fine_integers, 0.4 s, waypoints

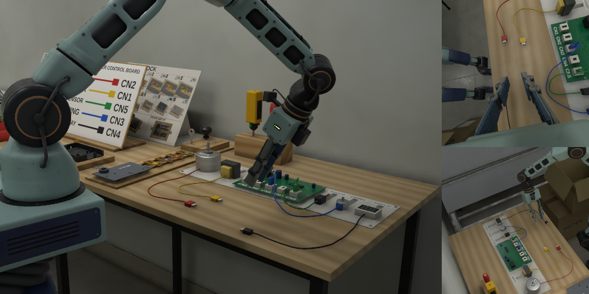R 510 -58 119, -12 47 -88, 97 25 0, 32. Base. Camera -273 -865 496, 62 74 -27, 77 -64 1
50987,-5811,11940,-16629,-21405,-4244,3248,0,0,0

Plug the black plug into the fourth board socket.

45925,-10263,6178,-13904,-18296,-7169,3249,3,-4,-1
